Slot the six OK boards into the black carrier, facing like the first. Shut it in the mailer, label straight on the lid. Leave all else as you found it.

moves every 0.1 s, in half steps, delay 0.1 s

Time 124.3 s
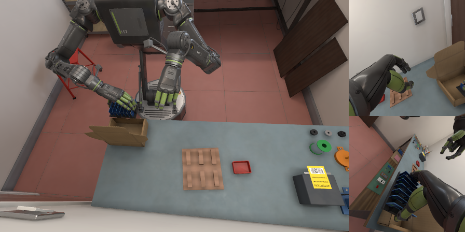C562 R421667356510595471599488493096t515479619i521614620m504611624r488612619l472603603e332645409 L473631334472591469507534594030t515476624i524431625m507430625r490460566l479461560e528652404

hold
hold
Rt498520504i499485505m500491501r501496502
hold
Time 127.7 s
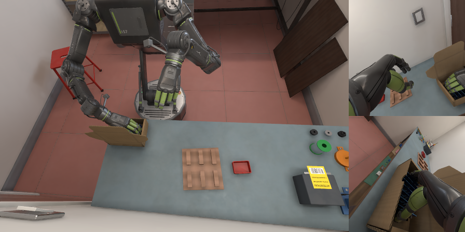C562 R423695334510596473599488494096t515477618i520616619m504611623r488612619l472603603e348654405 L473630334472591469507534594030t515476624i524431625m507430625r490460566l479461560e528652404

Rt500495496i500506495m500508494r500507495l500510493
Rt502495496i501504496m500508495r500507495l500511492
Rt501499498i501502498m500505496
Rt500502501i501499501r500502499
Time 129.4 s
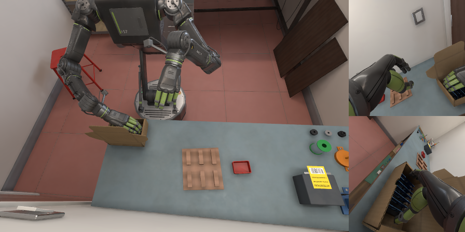C562 R423687335506596473599492493096t515475615i521619616m504620617r488620613l472613596e347650403 L473630334472591469507534594030t515476624i524431625m507430625r490460566l479461560e528652404

R500432514
R502438523
R502448528
R502462523
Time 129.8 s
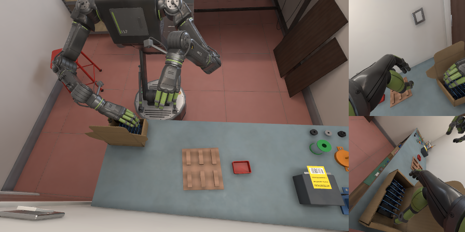C562 R423673338506596473599492493096t515475615i521619616m504620617r488620613l472613596e344644402 L473630334472591469507534594030t515476624i524431625m507430625r490460566l479461560e528652404

hold
R500494503
hold
hold
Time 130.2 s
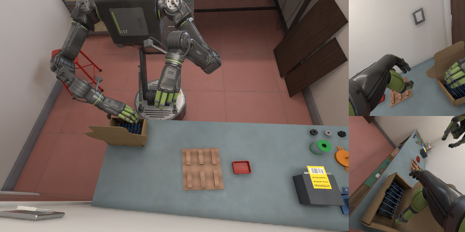C562 R423670340506596473599492494096t515475615i521619616m504620617r488620613l472613596e343643402 L473630334472591469507534594030t515476624i524431625m507430625r490460566l479461560e528652404

hold
R476482512505514494500t500507505i500489507m500490507r500489507l500484510
R452466522508528487500t500512507i500488507m500488507r500488508l500483511
R432456528511540480500i500487507m500487507r500487506
R423452529513548476500t500508504i500488504m500488503r500487502l500489504
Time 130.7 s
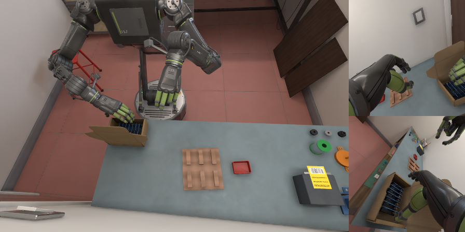C562 R419667342508597476598488483096t515481619i521611622m504612622r488612619l472599605e338643405 L473630334471591469507534594030t515476624i524431625m507430625r490460566l479461560e528652404

R419456517514552475500t500510503i500489502m500489501r500488501l500489503 L490498500
R420462500517554476500t500511502i500490500m500488500r500487500l500490502e441490548 L479498495500500497500
R422468486516556474500t500513501i500489500m500488500r500487500l500487500e453488540 L455500485503498493500
R423474481516556474500t500511500i500488500m500488500r500488500l500488500 L428500474503496491500
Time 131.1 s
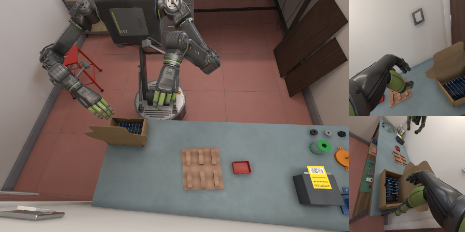C562 R402657346517597481580475445089t515493624i521596625m504597625r488596622l472586609e322642417 L471630334472591469507534594030t515476624i524431625m507430625r490460566l479461560e526652403

R423476481518556473500t500506499i500487500m500488500r500488500l500490500 L409500468503496491500
R425474479516556474500t500506499i500488500m500488500r500488500 L401498467502496489500
R437480473514556475500t500511500i500488500m500488500r500488500 L402500468504496488500
R452486466516556474500t500511500i500489500m500488500r500494500 L402498468504496488500
